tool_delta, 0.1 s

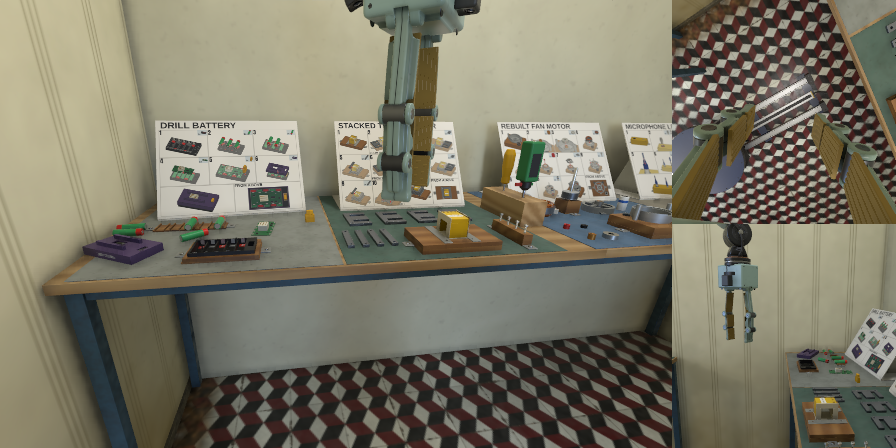R 92 73 397, 2 100 0, 48 -1 88, 77. Base. Camera 294, 0 33 94, 100 -1 0

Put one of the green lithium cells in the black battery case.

R559465504501503483500
